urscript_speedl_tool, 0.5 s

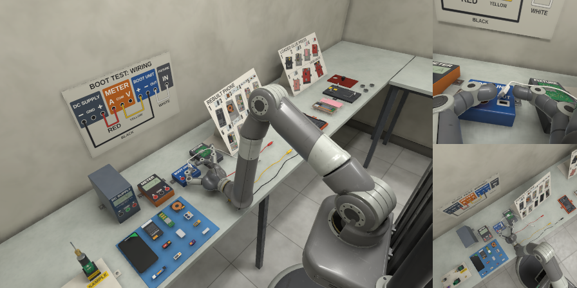R -155 841 877, -73 4 68, 68 -10 73, 22, tips 0 -24 158, 30 121 160, 0 22 160, -30 118 162. Base. Camera 1721, -4 63 77, 100 6 0

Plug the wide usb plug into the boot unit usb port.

speedl(in_tool([0.033, 0.006, 0.015, -0.07, -0.18, 0.12]), a=5)
rq_move(217)
set_thumb([0.000, 0.000, 0.000])
set_index([0.000, 0.002, 0.000])
set_middle([0.000, 0.000, 0.000])
set_ring([0.000, 0.005, -0.005])
set_base([0.000, 0.000, 0.000])
